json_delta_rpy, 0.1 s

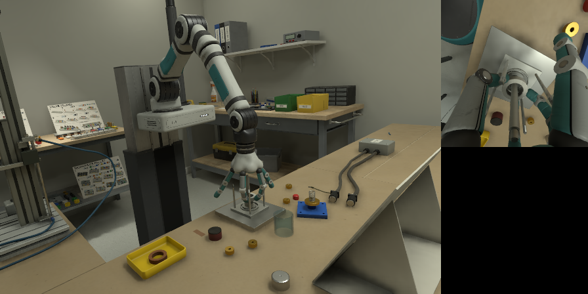R 608 -114 70, 0 0 -100, 85 -53 0, 44, tips 0 -29 147, 98 -32 141, 18 24 147, -18 25 146, -102 -33 139. Camera 1165 -801 465, -68 70 -25, 73 68 -8

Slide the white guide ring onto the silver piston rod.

{"arm": {"position": {"x": 0.2, "y": 0.1, "z": -5.0}, "grip": 0.19}}
